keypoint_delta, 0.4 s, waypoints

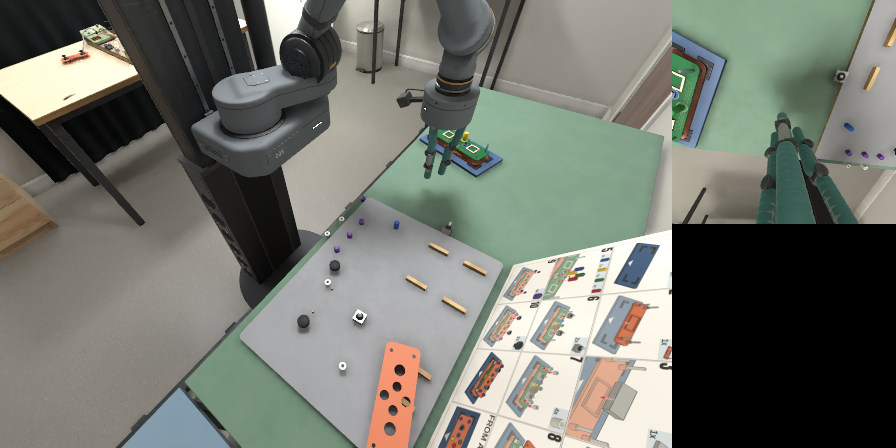R 205 492 553, 1 100 1, 29 0 -96, 26. Base. Camera 572, -4 78 62, 100 5 0

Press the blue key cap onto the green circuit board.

R409520384496499498495499498 B500500500
